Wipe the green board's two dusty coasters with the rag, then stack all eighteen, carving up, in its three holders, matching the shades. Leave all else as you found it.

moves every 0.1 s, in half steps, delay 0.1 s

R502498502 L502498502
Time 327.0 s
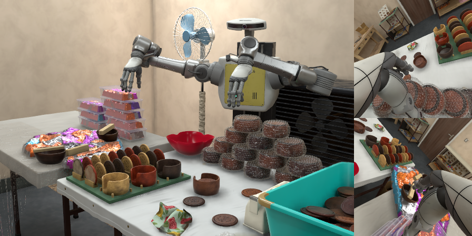C512 R446571766500600500459500409104t509490633i525612635m507613635r489613631e449543876 L557571670500600500540500591104t509510633i525388635m506387635r489387631e651555697

R504494502 L504494502
R504484502e502480498 L504486500e498488500
R502472502e502468498 L504472500e498476500
R502458504e502458498 L502460502e496466500
R504454504e502454498 L502456502e496464500
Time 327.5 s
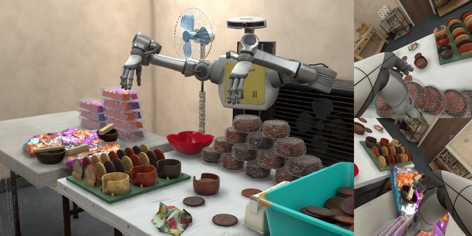C512 R446566766500600500460500409104t509490633i525612635m507613635r489613631e449538876 L557566669500600500541500591104t509510633i525388635m506387635r489387631e650550697

R504460502e502456498 L502462502e496466498
R502468502e500460498 L504468502e498470500
R502462502e500456500 L504462500e498466500
R502456502e502450500 L502456500e498460500
R504460504e502454500 L502460502e498464500
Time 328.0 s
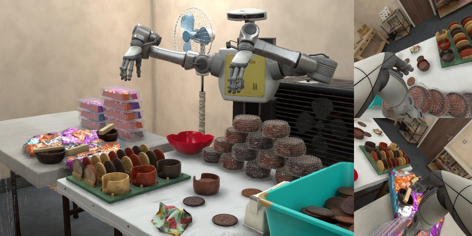C512 R446555766500600500459500409104t509490633i525612635m507613635r489613631e449528876 L557555669500600500541500591104t509510633i525388635m506387635r489387631e650540697

R504464504e502456500 L504464502e498466500
R502464502e500456498 L504464502e498466500
R502456502e500452498 L502458502e498462500
R504452502e502446498 L502454502e498456500
R504456502e502448498 L504456502e498458500
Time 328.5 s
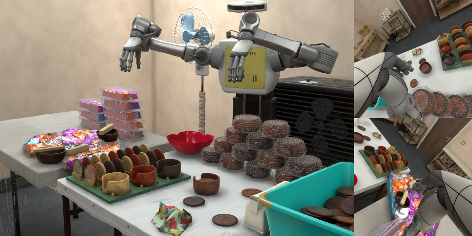C512 R446545766500600500459500409104t509490633i525612635m507613635r489613631e449517876 L557545670500600500541500591104t509510633i525388635m506387635r489387631e650529697

R504458502e502452498 L504458500e498462500
R502462502e502456500 L502462500e496466500
R502466502e500460500 L502466502e498470500
R504464502e500456500 L504464502e498466500
R504466504e500456500 L504468502e500466500
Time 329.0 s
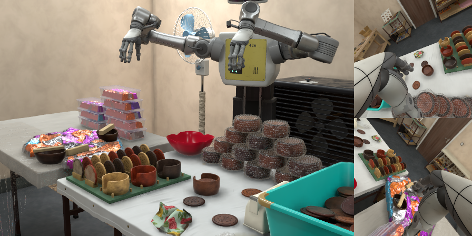C512 R446535766500600500459500409104t509490633i525612635m507613635r489613631e449507876 L557535669500600500541500591104t509510633i525388635m506387635r489387631e650519697

R504476504e500468500 L504478502e500476500
Re502480502
hold
hold
hold
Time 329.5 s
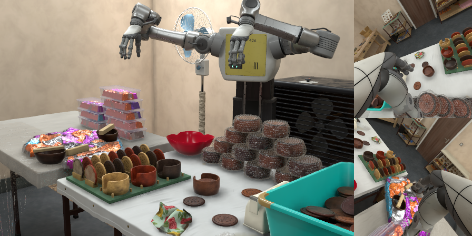C512 R446532766500600500459500409104t509490633i525612635m507613635r489613631e449504876 L557532669500600500541500591104t509510633i525388635m506387635r489387631e651516697

hold
hold
R502502502500502500500e498500496
R498508500498504498500e496512494
R494518496498506494500e492526488
R492530492498510490500e490536484
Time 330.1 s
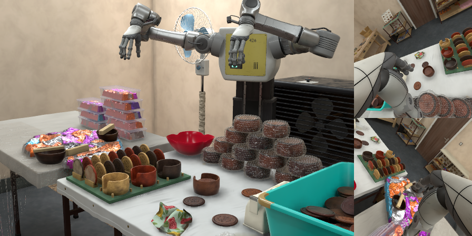C512 R446534766502600499458500409104t509490633i525612635m507613635r489613631e448508875 L557532670500600500541500591104t509510633i525388635m506387635r489387631e651516697

R496540482498512488500e486550476
R501550472498512486500e481570462
R513554456498512486500e479578440
R531560439500510486500e481582420
R549562423502506488500e484582402
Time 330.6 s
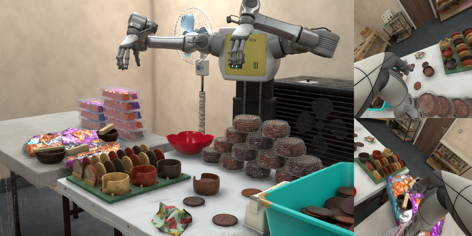C512 R447547757514599497448505415104t509490633i525612635m507613635r489613631e443526863 L557532670500600500541500591104t509510633i525388635m506387635r489387631e651517697

R568556409502502490500e492578384
R590548400502498494500e500566370
R608538394502496498500e507550358
R620526396502494504500e517534352
R630514402502490508500e527518349
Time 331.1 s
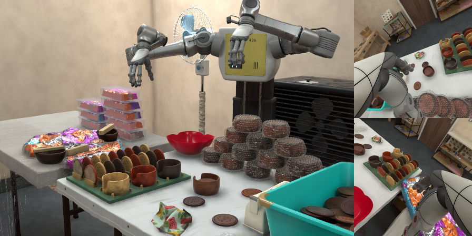C512 R469561731521598501449512415104t509490633i525612635m506613635r489613631e444540828 L557532670500600500540500591104t509510633i525388635m506387635r489387631e651516697

R632504411500488512500e535504357
R627496426498490514500e540494371
R617490440496490516500e542482385
R603490454494490516500e542478403
R583490466494492514500e539480423
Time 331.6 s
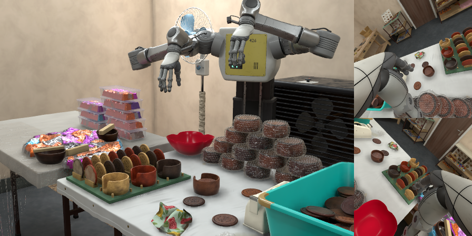C512 R501562710507600503456506410104t509490633i525612635m507613635r489613631e454537795 L558532669500600500541500591104t509510633i525388635m506387635r489387631e651516697

R562490477496494510500e531484443
R540494487498496506500e521488464
R520496496498498502500
hold
hold
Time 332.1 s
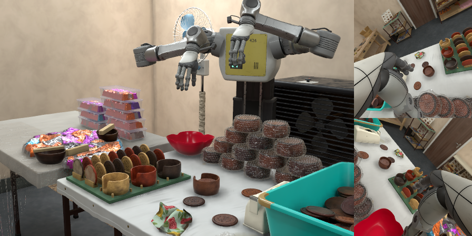C512 R513560705500600500459500409104t509490633i525612635m507613635r489613631e459534786 L558532669500600500541500591104t509510633i525388635m506387635r489387631e651516697

hold
hold
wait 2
R502496504
hold
hold
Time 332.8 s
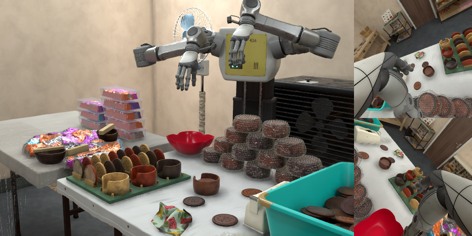C512 R513560705500600500459500409104t509490633i525612635m507613635r489613631e459534786 L558532669500600500541500591104t509510633i525388635m506387635r489387631e651516697

hold
B501502499
B503508498
B506517496
R506498498500500502500 B510526494
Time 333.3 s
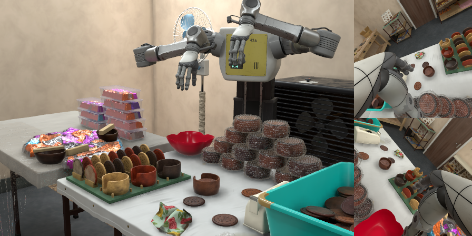C512 R514560704501600500459500409104t509490633i525612635m507613635r489613631e461534785 L558532668501600500541500591104t509510633i525388635m507387635r489387631e653516694

B513535492
B516542490
B519549488
B521554487
B523559485
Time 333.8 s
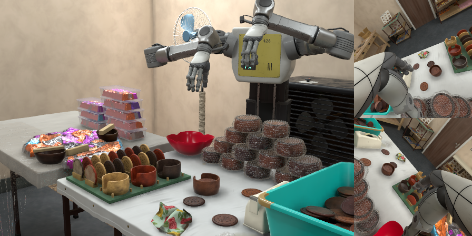C512 R527560689500600500455500411104t509490633i525612635m507613635r489613631e477534772 L570532651500600500545500589104t509510633i525388635m506387635r489387631e665516674

B524562485
B525564485
B525564484
B525564484
B524562485
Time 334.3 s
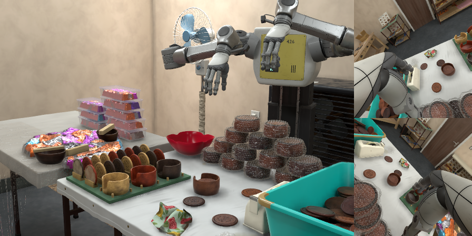C512 R544560666500600500450500413104t509490633i525612635m507613635r489613631e499534753 L585532626500600500550500587104t509510633i525388635m506387635r489387631e680516644

B522559486
B520553487
R498498506 B519548488
B516541490
B513533492
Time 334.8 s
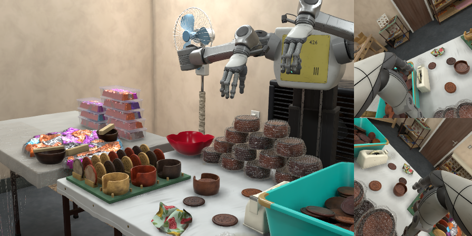C512 R557560648500600500446500416104t509490633i525612635m507613635r489613631e516534737 L596532606500600500554500584104t509510633i525388635m506387635r489387631e692516619

B509525494
B506516496
B503507498
B504501499
B510500498
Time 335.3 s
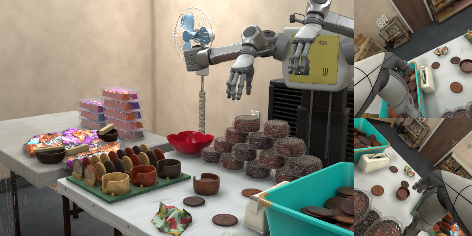C512 R560560643500600500445500417104t509490633i525612635m507613635r489613631e520534732 L598532600500600500555500583104t509510633i525388635m506387635r489387631e694516611

B518500496
B526500495
B532501494
B538501492
B543500490
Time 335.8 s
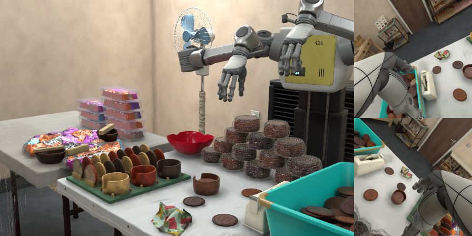C512 R549560632500600500443500418104t509490633i525612635m507613635r489613631e512534722 L587533589500600500557500582104t509510633i525388635m506387635r489387631e683516598

B546500490
B548501490
B549501490
B549501490
B547501490
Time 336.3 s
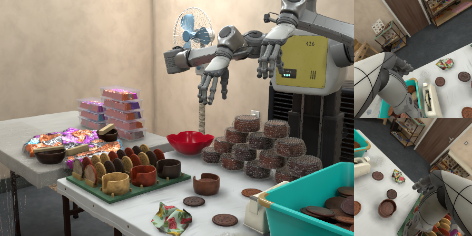C512 R530560615500600500440500420104t509490633i525612635m507613635r489613631e496534707 L566532570500600500560500580104t509510633i525388635m506387635r489387631e663516576

B543500490
B538500492
B532500493
B525501494
B518501496
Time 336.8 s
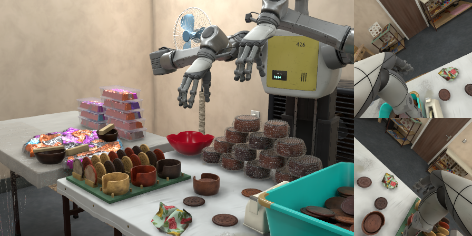C512 R515560604500600500438500422104t509490633i525612635m507613635r489613631e484534696 L550532558500600500562500578104t509510633i525388635m506387635r489387631e647516560

B510500498
B505499499
B506499499
B513498497
B522497495
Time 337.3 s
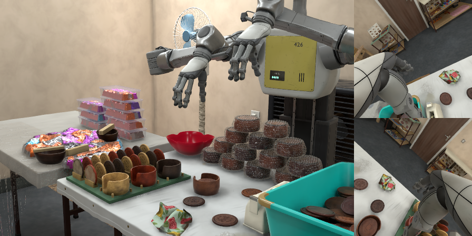C512 R512559602499600500437500422104t509490633i525612635m507613635r489613631e480534693 L546531555500600500563500578104t509510633i525388635m506387635r489387631e642516556

B530496493
B536495492
B540494491
B544493490
B547493489
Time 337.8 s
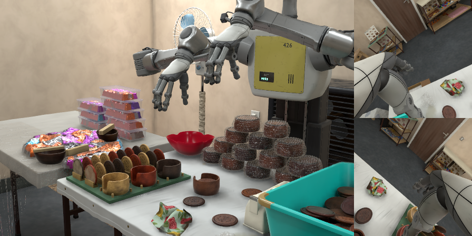C512 R493560591500600500435500424104t509490633i525612635m507613635r489613631e465534684 L526532544500600500565500576104t509510633i525388635m506387635r489387631e623516543

B549493489
B549493489
B548492489
B545493490
B540494491
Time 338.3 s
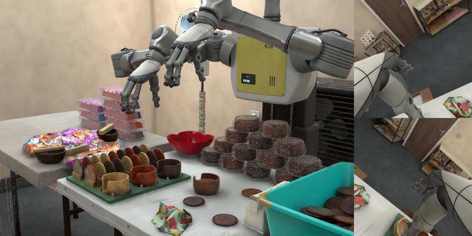C512 R469560579500600500432500427104t509490633i525612635m507613635r489613631e445534674 L500533530500600500568500573104t509510633i525388635m506387635r489387631e597516526

B535495492
B529496493
B522497495
B514498497
hold
